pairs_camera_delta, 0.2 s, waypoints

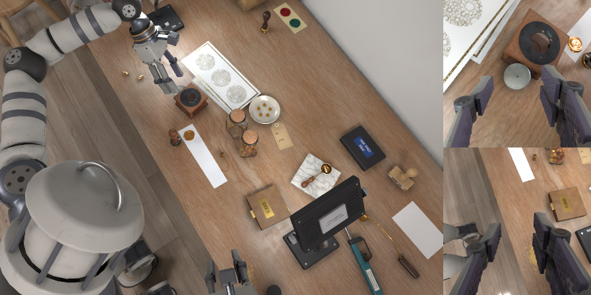R 5 230 699, -13 -28 95, 98 -19 7, 38. L -133 -188 1005, 38 61 69, -27 79 -55, 56. Camera 1707, 0 -32 -95

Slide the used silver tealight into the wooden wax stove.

R: position x=+0 y=+0 z=+0 | L: position x=+0 y=-2 z=-2 rotation rx=-6.0 ry=-5.3 rz=-10.9
